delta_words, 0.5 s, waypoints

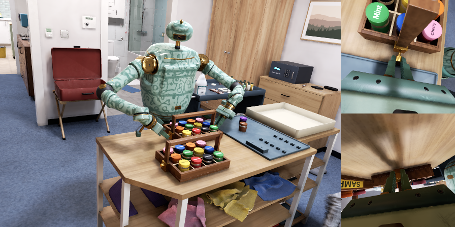R 31 588 1246, 63 67 40, -54 0 84, 15. L 339 586 1446, -47 83 -30, -54 0 84, 15. Base. Camera 617, 3 35 94, 100 -10 0

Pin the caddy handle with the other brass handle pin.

R down 1 away 2 tipaway 0 close 6 L left 1 near 1 tipaway 0 close 6 B500500500
